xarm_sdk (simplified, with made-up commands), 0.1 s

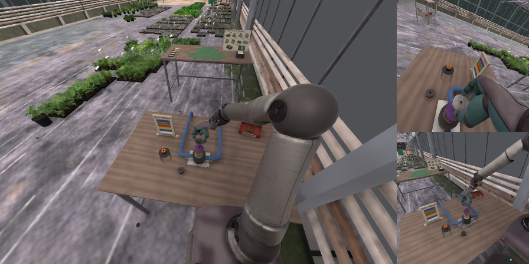R 467 193 203, -25 11 -96, 42 91 0, 21, tips 16 21 124, 15 70 125, 6 45 63, -10 43 56, -22 42 51. Base. Camera 20 161 778, 66 5 -75, 8 -100 0
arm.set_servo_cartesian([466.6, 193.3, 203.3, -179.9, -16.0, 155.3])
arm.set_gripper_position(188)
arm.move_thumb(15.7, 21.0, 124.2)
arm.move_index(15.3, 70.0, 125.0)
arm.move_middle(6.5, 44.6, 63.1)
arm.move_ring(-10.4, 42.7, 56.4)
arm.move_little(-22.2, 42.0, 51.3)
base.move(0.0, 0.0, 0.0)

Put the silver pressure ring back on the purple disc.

arm.set_servo_cartesian([466.8, 192.2, 196.9, -179.9, -16.0, 155.3])
arm.set_gripper_position(56)
arm.move_thumb(16.6, 31.9, 122.3)
arm.move_index(16.6, 59.4, 122.6)
arm.move_middle(6.5, 44.6, 63.4)
arm.move_ring(-10.4, 42.8, 57.0)
arm.move_little(-21.5, 41.6, 51.7)
base.move(-0.1, 0.1, 0.0)
